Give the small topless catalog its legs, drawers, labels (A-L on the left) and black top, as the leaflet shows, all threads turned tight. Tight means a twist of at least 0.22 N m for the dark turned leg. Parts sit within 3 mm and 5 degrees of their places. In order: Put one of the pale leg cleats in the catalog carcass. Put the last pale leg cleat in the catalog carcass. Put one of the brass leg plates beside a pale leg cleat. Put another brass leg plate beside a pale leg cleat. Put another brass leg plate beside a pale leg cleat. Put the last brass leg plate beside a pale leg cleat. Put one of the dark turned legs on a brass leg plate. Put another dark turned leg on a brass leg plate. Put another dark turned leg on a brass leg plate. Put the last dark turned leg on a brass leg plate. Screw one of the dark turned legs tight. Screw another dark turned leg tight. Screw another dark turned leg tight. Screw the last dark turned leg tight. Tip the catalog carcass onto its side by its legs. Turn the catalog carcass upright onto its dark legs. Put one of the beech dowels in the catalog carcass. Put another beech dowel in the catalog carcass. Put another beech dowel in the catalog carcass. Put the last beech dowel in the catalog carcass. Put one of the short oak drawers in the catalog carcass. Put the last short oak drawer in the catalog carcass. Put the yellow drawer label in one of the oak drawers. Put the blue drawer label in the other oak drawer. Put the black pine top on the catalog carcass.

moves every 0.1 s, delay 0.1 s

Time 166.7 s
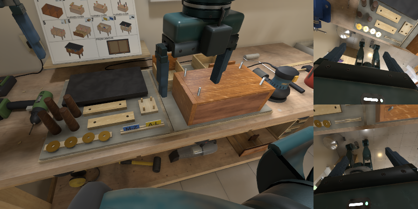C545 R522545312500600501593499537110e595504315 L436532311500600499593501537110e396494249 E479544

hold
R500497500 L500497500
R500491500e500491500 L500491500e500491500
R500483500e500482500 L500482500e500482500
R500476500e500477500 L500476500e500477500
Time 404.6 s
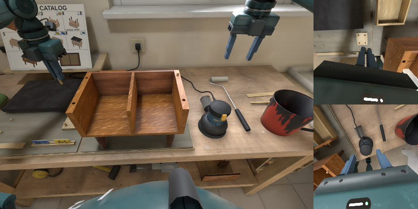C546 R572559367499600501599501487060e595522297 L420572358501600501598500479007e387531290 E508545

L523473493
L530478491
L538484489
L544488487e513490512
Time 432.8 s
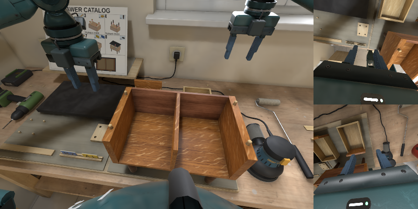C546 R572559367499600502599501487060e595522297 L457565334499600499598500480052e393527296 E508545

L531516540501498499500e533501527
L531517540501498499500e535501525
L531517539501498500500e538503524
L532517539501498500500e540504522
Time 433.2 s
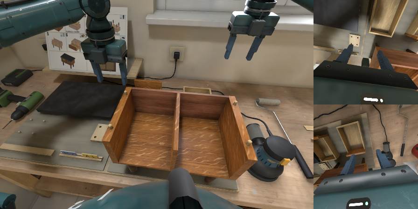C546 R572559367499600502599501487060e595522297 L471572351500600499599500483072e407527308 E508545

L531519538
L529521537501499499500
L525524533501498500500
L522527529
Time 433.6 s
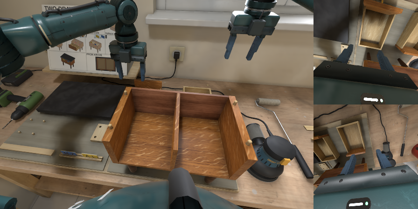C546 R572558367499600502599501487060e595522297 L483581366500600499599499485072e424530317 E508545

L518531523502499500500
L514533518
L509534512
L506531507
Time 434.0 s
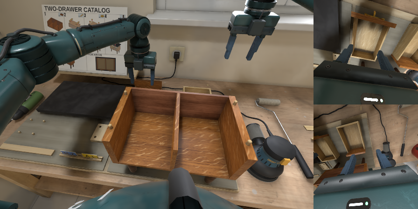C546 R572558367499600502599501487060e595522297 L490594375500600500599500487072e438537320 E508545

L503521504
L501511502
hold
L500502500
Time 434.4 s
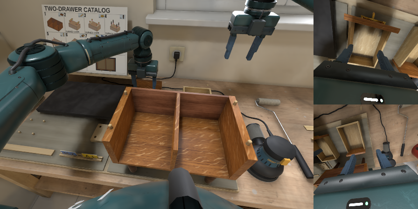C546 R572558367499600502599501487060e595522297 L492602377500600500599500487072e441542321 E508545

Le501497501
hold
hold
hold
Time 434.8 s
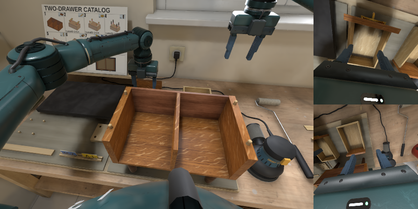C546 R572558367499600501599501487060e595522297 L492602377500600500599500487072e441541321 E508545

hold
L500510500
L501520500
L502527500500500499500
L502528500
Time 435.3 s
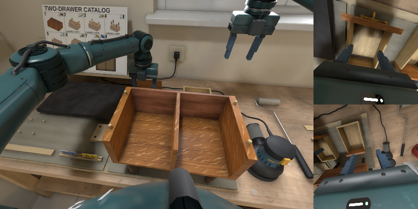C546 R572558367499600502599501487060e595522297 L492606377500600500599500487072e442543321 E508545

L500527500
L500524500
L500518500
L500511500500500500538
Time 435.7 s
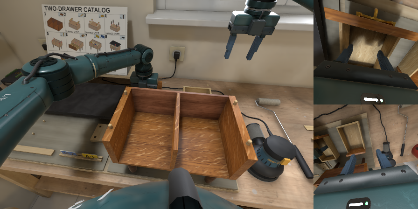C546 R572558367499600502599501487060e595522297 L492617377501600500599499487072e444549320 E508545

L500506500
L500503500
hold
hold
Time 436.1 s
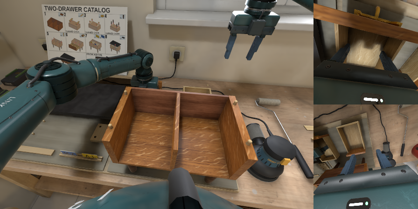C546 R572558367499600502599501487060e595522297 L492621377501600500599499487088e444551320 E508545

hold
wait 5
L500492500
L500480500e498487503
L500462501e494478503
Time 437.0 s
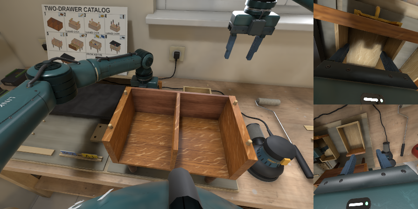C546 R572558367499600501599501487060e595522297 L492620376501600500599499487092e444551320 E508545

L500451500e494474503
L500444500
L501442500
L500442500
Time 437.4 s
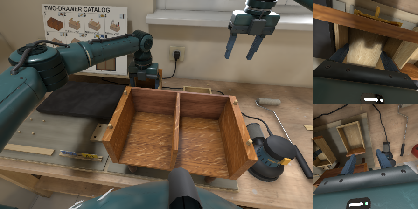C546 R572558367499600501599501487060e595521297 L492601377501600500599499487092e441541321 E508545

L500442500
L500442500e505471498
L501444498500501500500e508469498
L501450495500506500500
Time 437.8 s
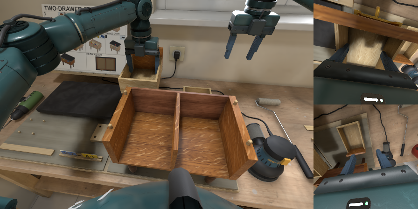C546 R572558367499600501599501487060e595522297 L492577377501600500599499487092e442529320 E508545

L501457490500513500500
L501465483500522500500
L501473477500528500500
L502481474500532500500
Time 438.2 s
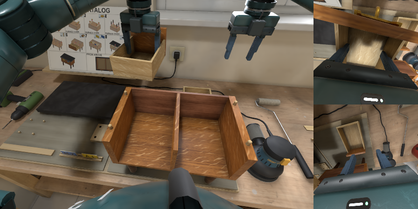C546 R572559367499600501599501487060e595522297 L493559373501600500595499469092e442520319 E508545

L502486472500534500500e484493496
L503491472500535500500e484495496
L502494472500535500500e484493495
L502496472500535500500e486491495
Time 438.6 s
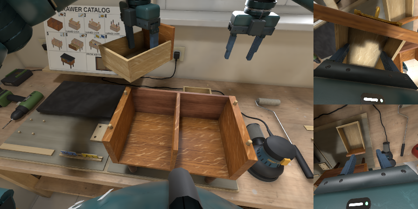C546 R572559367499600501599501487060e595522297 L493553361501600501568500427092e435518317 E508545

L502497472500535500500e487493495
L503499472500535500500
L503500472500534500500
L502500472500534500500e491498497
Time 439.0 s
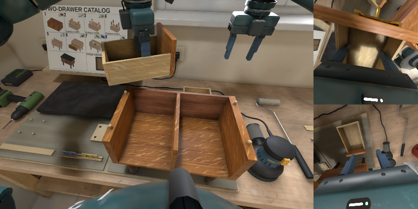C546 R572559367499600501599501487060e595522297 L494552349501600501522501403092e429516315 E508545

L502499472500535500500e491492495
L502499472500535500500e493494496
L503500472500535500500e495500498
L503500472500534500500
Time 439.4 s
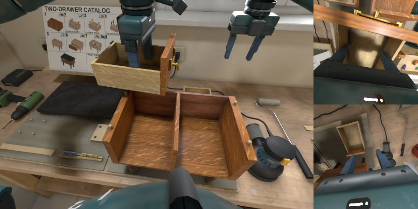C546 R572559367499600501599501487060e595522297 L496552337502600501471502404092e425515314 E508545

L502500472499534501500
L502499472499535500500
L503499472500535500500e498501500
L503499472500535500500e497490496
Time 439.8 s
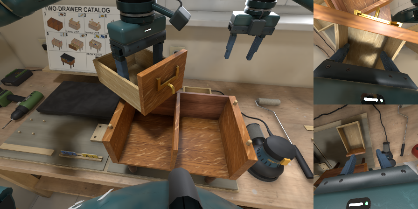C546 R572558367499600501599501487060e595522297 L497552325502600500427501432092e424516314 E508545

L503500472500535500500e498490496
L502501472500534500500e500497499
L502503472500534500500
L502511476500530500500
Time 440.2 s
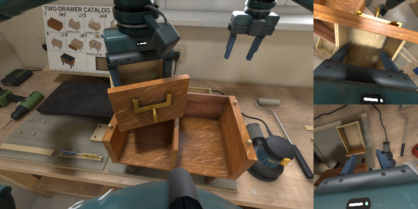C546 R572559367499600501599501487060e595522297 L498553315502600500404502471092e423514313 E508545

L502517481499524500500
L501515489499514500500
L500509496
L500504499
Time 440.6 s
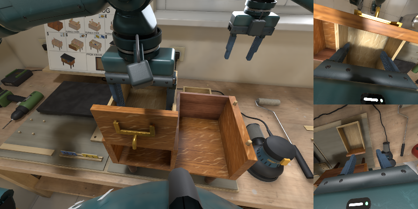C546 R572559367499600501599501487060e595522297 L498558305502600500401502511092e424519314 E508545

hold
hold
L500499500
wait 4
L500506500
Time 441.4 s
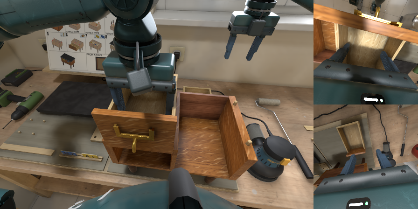C546 R572559367499600501599501487060e595522297 L498560305502600499401502513092e424519315 E508545

L501514500
L501523500
L500530500
L500534500e498515502
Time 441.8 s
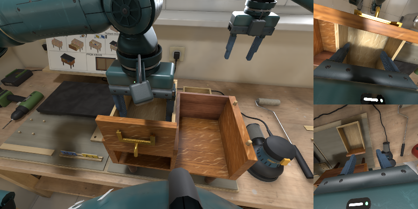C546 R572559367499600501599501487060e595522297 L499566305502600499401502513092e424522315 E508545

L500534500e498515502
L500533500e499516502
L500531500e498517502
L500523503e499513501
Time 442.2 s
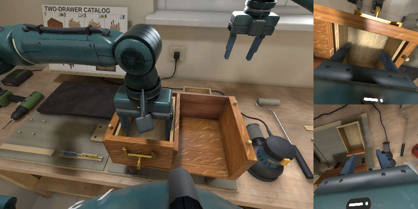C546 R572559367499600502599501487060e595522297 L499581305502600499401502513092e423530316 E508545

L500513507e500507500
L501505509e499503500
L502500509e501498500
L501500506e500499500
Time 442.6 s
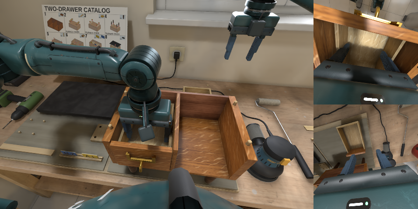C546 R572559367499600501599501487060e595522297 L499588307502600499401502512092e423534317 E508545

L501500503
L501499503500500500500
hold
hold
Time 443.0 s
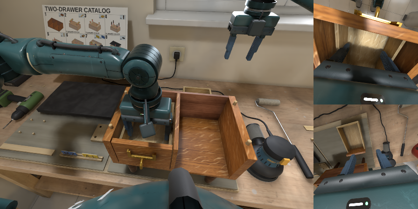C545 R572559367499600502599501487060e596522297 L499588308502600499401502513092e424533317 E508545

hold
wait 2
R496508501500500500512 L501499502500499500490
R492518501 L501498502500499500490
R485531501 L501491503500500499490
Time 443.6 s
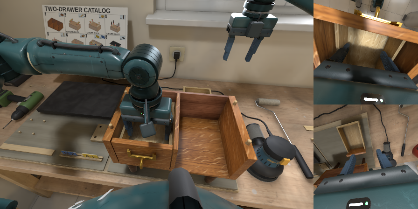C545 R571560367499600502599501487061e596522297 L499588308502600499401502513092e424533317 E508545

R480540502 L500480503
R477546502 L500463503
R476548502 L500451503501498500500
R475549501e491521505 L498450502501493501460
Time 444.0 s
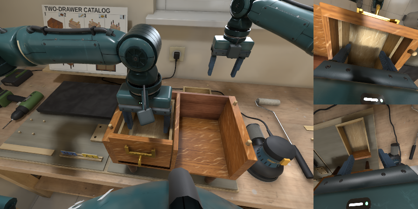C546 R563575368499600501599501487072e595530299 L499580309502600499401503513084e423530316 E508545

R476548501e488521506 L494458502500486501460
R479542501e489519504 L489470505500477500460
R483535501 L486481508500469500460
R489522501 L485489508500465500460
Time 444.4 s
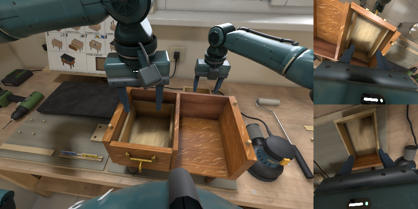C546 R552597368499600501599501487072e590540301 L496562311502600500401502487058e422521314 E508545

R494511501 L485493508500465500500e485492491
L485494508500465500500e485491490
R499501500 L485494508500465500500
L485495508500465501500
